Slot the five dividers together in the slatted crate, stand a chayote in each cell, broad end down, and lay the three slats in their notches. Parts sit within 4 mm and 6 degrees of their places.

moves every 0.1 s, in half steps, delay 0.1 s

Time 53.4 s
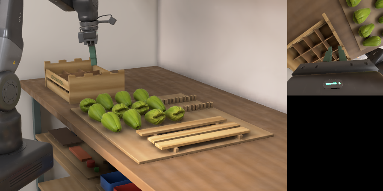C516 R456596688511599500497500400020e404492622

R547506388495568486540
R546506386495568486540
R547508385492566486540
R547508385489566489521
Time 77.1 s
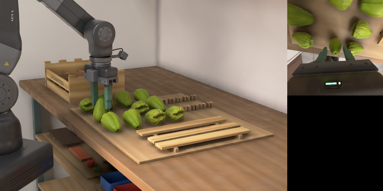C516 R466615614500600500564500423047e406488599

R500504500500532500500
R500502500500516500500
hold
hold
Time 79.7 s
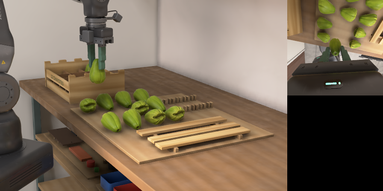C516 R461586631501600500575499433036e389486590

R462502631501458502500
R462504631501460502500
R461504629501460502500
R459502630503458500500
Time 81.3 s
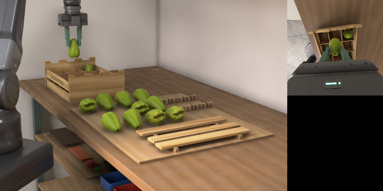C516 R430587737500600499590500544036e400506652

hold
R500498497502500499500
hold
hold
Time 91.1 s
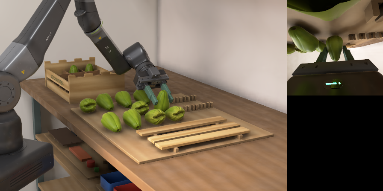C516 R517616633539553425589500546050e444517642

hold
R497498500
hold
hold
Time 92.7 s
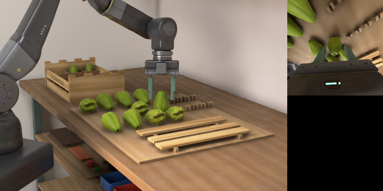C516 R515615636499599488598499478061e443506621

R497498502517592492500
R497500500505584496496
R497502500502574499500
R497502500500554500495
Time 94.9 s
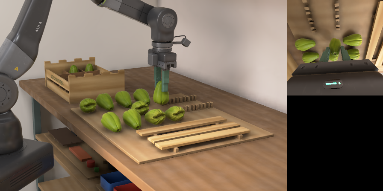C516 R515603637500600500543500410036e436500614

R437418556498544501500
R419452575500544500500
R410482583500540500500
R405498586500538500500
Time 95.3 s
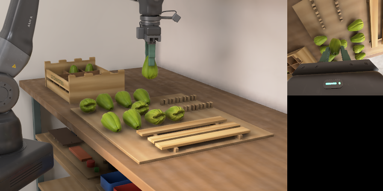C516 R503586648500600500515500401036e423494613

R405500586501538502500
R405500586501536502500
R405500586501536502500
R404500588500538500500
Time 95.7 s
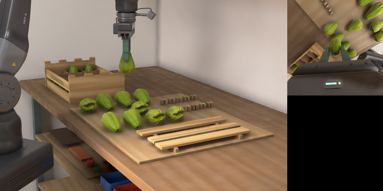C516 R483586666500600499487499401036e414492616

R403500588502538499500
R405500586503536500500
R405500586501536502500
R406502588501538502500
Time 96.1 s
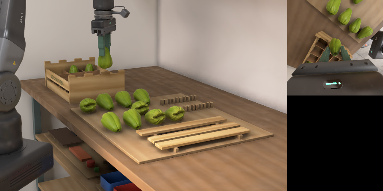C516 R463586685501600500460500408036e407492620

R406502588501538502500
R405500586501536502500
R405500586500536500500
R406500588500538500500
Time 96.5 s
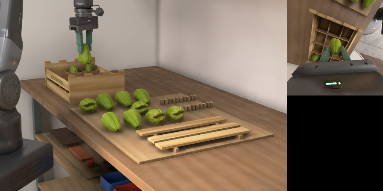C516 R442586704500600499436500423036e402494629

R408502587503538500500
R411500582503534500500
R421500571501530502500
R444500551501522502500
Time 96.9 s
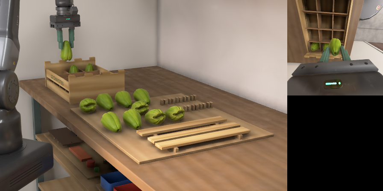C516 R423587723500600499418500443036e396498640

R466500531500514500500
R485498514
hold
hold
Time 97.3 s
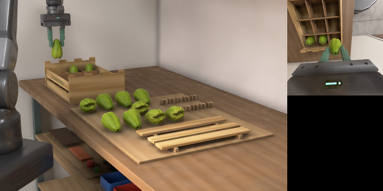C516 R414587731500600499412500453036e393502646

hold
hold
hold
R504498495
hold
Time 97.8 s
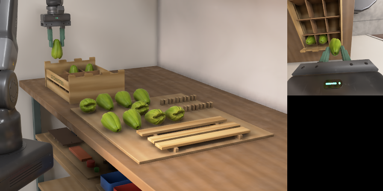C516 R414587731500600499412500453036e393502646

hold
hold
R499524498
R499550498503502500500
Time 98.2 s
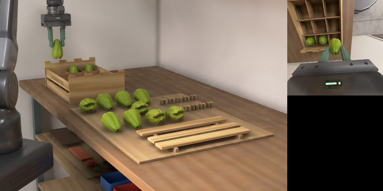C516 R414587731500600499412500453036e393502645

R500564500
R500562500
R499564498
R499560498
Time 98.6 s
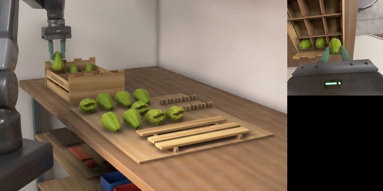C516 R414601732500600500411500454036e393504649

R500554497
R500544497
R500534497
R500524497500500500510
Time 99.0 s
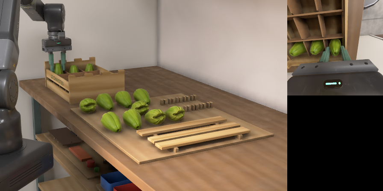C516 R414613731500600500411500454036e393507653

R500512497500500500508
hold
hold
hold
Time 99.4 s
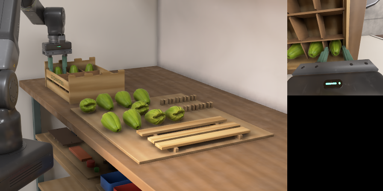C516 R414615731500600500411500454044e393508655

hold
hold
hold
R500468497
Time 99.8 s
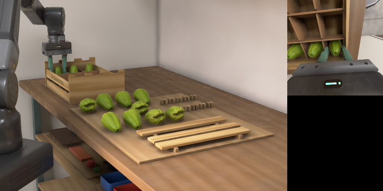C516 R414615731500600500411500454044e393508655

R502436496
R515410481496502498500
R535408460491502495520
R561438432489502496500
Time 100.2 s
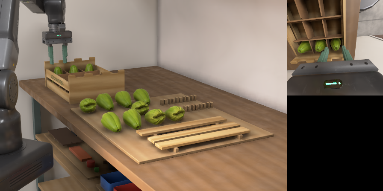C516 R416601729501600498411500454044e393504650

R580476410489504496500
R587498400489504496500
R588502398491504495500
R590504397491502495500
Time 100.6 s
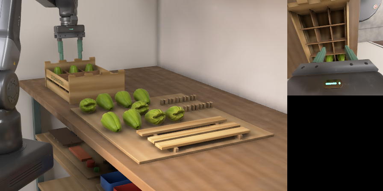C516 R433596710504599491410500457064e398499639

R588504398488502494500
R588504398488504494500
R588504398491504495500
R588504398491502495500
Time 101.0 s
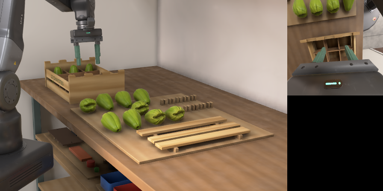C516 R452597689507598483409500459064e404495631

R587504397488502494500
R588504398488504494500
R588504398491504495500
R588504398491502495500
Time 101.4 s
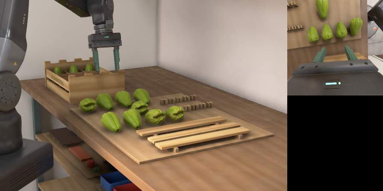C516 R471598668510597476408500461064e410494625

R587506400489502496500
R582518406488502494500
R570530418488502494500
R545538444492502496500
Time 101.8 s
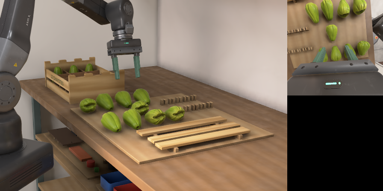C516 R489601647512594469407500463064e418495621

R522538473495502496500
R505524491
hold
R499498498499500498500
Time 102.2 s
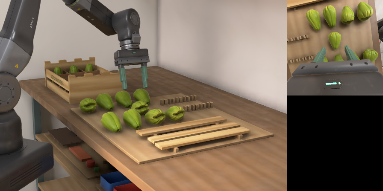C516 R493607642513593466407500464064e424497623

hold
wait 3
R497500500
R496500501
hold
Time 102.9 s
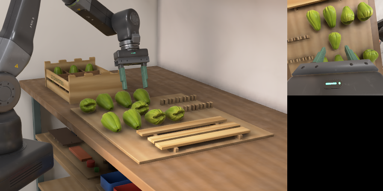C516 R493607642513593465407500464064e424497623

hold
hold
R501518492493500498500
R505540484485500494500
R507550479481500492500
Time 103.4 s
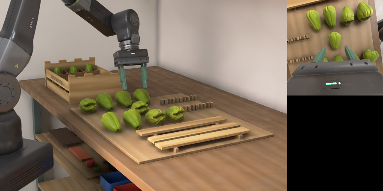C516 R493608641514592463407500464064e424498624

R505550481478500492500
R505548481478500492500
R504546482481500492500
R503534485488502494500
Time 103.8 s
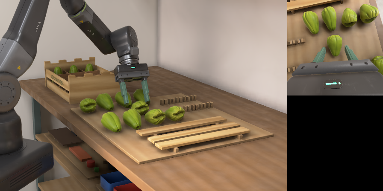C516 R495620637519584449407499464064e431504632

R500520490492502496496
R498508494
hold
R499498498
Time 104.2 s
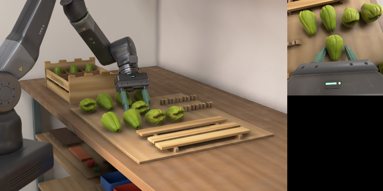C516 R496625635521580444406500465064e434508636

R499498498500500500496
hold
R499498498500500500496
hold
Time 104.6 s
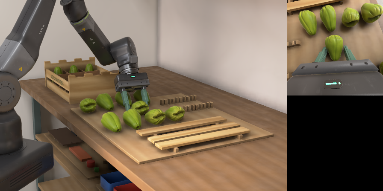C516 R496625635521580444406500465056e435508636

R499498498500500500496
hold
R497498500502498499500
R498494501507498502496
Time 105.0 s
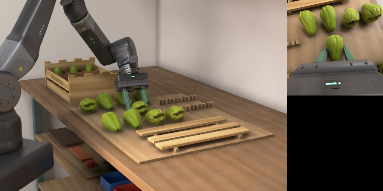C516 R496625635521580443406500465051e435508636

R498490501515500506496
R498484501527500509505
R495480504541500514500
R492480506550500519500
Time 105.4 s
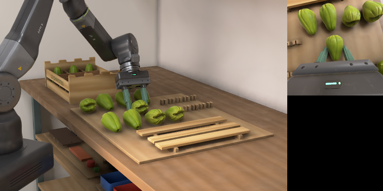C516 R496623636518587453407500464049e433504632

R493482511556498523500
R491484515560494525500
R489484516560494525500
R488484517560494525500
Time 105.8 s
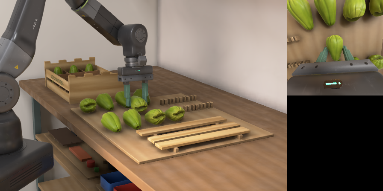C516 R494620638503600492407500462049e430498618

R488484520561492526500
R489484519559492527500
R489484516558492529500
R490488513559494530500
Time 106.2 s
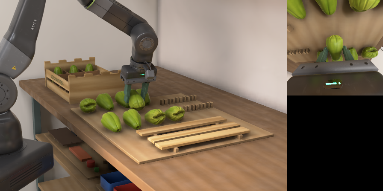C516 R492617642484593534409500458049e435498609

R492490509559496530500
R495498504554496527500
R497506500546498523500
R497508500533500517500
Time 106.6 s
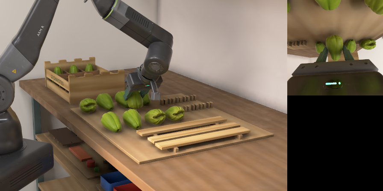C516 R491615644466566567411501455049e449505603

R497504500521500511516
hold
R496500498
hold
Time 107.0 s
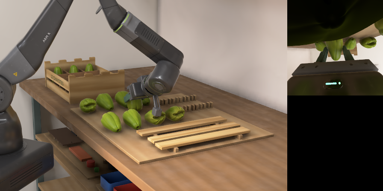C516 R491616644461550577411501454055e458511600

hold
R497498500493500498500
R497496500484500492500
R499494498471498485500
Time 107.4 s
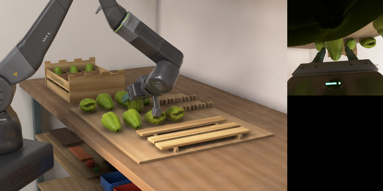C516 R491616644461552576411500455065e457510600

R499494496456494476500
R499494493444480467500
R500494490441462460496
R501494489443440453500
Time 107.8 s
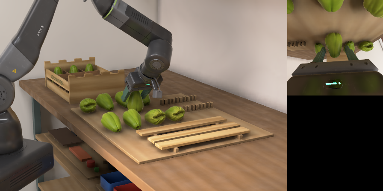C516 R491615643468577554414500448065e445503605

R503494488448422446500
R507496489461412447500
R507496492476408453500
R504498495488406469496
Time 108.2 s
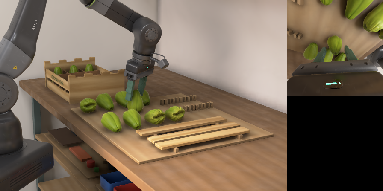C516 R492614640486599509453501412061e432498614

R500500497496406482500
R499502498499414493496
R499502498500426497500
R497502500500448500495
